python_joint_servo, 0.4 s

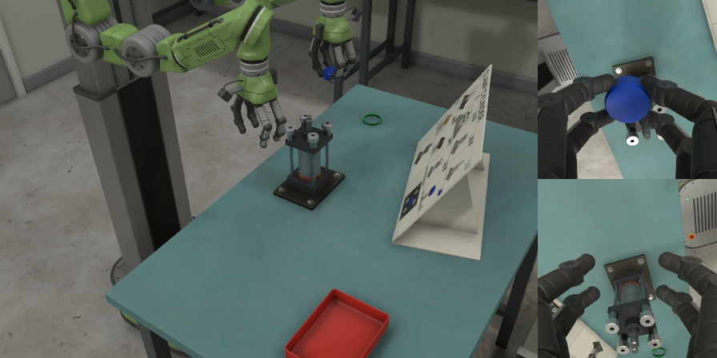R joints -5 -1 78 41 105 165 -55, 536 -156 242, 0 0 -100, -96 26 0, 59, tips 18 -37 146, 18 37 146, -18 37 146, -18 -37 146. L joints -10 10 82 25 113 156 -72, 562 111 275, 1 0 -100, 96 -27 1, 22, tips 19 19 145, 18 -19 145, -18 -18 145, -18 19 145. Torso joints 823. Base. Camera 1219 -993 935, -49 62 -61, 81 59 -5
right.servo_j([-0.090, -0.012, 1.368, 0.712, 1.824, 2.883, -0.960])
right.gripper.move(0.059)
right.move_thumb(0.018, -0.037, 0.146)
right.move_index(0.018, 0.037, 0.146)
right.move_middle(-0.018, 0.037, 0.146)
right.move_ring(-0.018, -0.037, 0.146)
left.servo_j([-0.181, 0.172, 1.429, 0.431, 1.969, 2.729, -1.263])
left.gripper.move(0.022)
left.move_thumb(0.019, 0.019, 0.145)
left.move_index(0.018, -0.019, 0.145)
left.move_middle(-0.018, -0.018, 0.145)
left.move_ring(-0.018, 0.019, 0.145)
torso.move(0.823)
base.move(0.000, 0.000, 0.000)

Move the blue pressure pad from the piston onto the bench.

right.servo_j([-0.091, -0.013, 1.369, 0.711, 1.823, 2.883, -0.960])
right.move_thumb(0.018, -0.038, 0.146)
right.move_middle(-0.018, 0.038, 0.146)
left.servo_j([-0.084, 0.052, 1.185, 0.697, 2.153, 2.501, -1.172])
left.gripper.move(0.008)
left.move_thumb(0.018, 0.006, 0.140)
left.move_index(0.018, 0.001, 0.137)
left.move_middle(-0.018, 0.001, 0.137)
left.move_ring(-0.018, -0.001, 0.136)
